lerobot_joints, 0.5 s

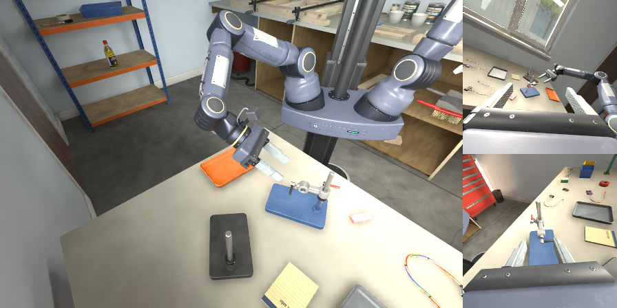R joints 36 51 39 72 10 67 81, 576 -175 137, 7 84 -53, 100 -8 -1, 55. L joints 35 -9 -11 133 71 81 66, 346 232 297, 65 -76 -7, -69 -62 38, 110. Torso joints 463. Camera 981 -163 550, -69 -25 -68, -31 95 -3
{"right_j1.pos": 36.3, "right_j2.pos": 50.8, "right_j3.pos": 38.6, "right_j4.pos": 71.8, "right_j5.pos": 9.7, "right_j6.pos": 66.9, "right_j7.pos": 81.2, "right_grip.pos": 50, "left_j1.pos": 35.5, "left_j2.pos": -9.3, "left_j3.pos": -11.0, "left_j4.pos": 132.5, "left_j5.pos": 70.8, "left_j6.pos": 81.2, "left_j7.pos": 66.1, "left_grip.pos": 100, "t1.pos": 462.6}

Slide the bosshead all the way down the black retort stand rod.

{"right_j1.pos": 35.0, "right_j2.pos": 51.4, "right_j3.pos": 38.0, "right_j4.pos": 70.8, "right_j5.pos": 8.8, "right_j6.pos": 66.7, "right_j7.pos": 81.3, "right_grip.pos": 50, "left_j1.pos": 35.5, "left_j2.pos": -9.3, "left_j3.pos": -11.1, "left_j4.pos": 132.5, "left_j5.pos": 70.8, "left_j6.pos": 81.2, "left_j7.pos": 66.1, "left_grip.pos": 100, "t1.pos": 462.6}
